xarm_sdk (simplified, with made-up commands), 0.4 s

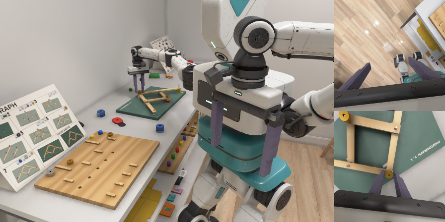R 1 -827 847, 0 0 -100, 97 -23 0, 33. L 349 268 1107, 0 0 -100, 0 -100 0, 128. Base. Camera 749 570 1442, -51 -74 -43, -82 57 -2
right.set_servo_cartesian([1.0, -827.3, 846.9, 179.8, 0.0, 77.0])
right.set_gripper_position(216)
left.set_servo_cartesian([349.2, 268.3, 1106.9, 179.9, -0.1, -0.1])
left.set_gripper_position(850)
base.move(0.0, 0.0, 0.0)

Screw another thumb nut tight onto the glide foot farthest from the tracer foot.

right.set_servo_cartesian([1.1, -827.5, 846.8, 179.8, 0.0, 82.4])
right.set_gripper_position(20)
left.set_servo_cartesian([349.2, 268.4, 1106.9, 179.9, -0.1, -0.1])
base.move(-0.2, 0.0, 0.0)
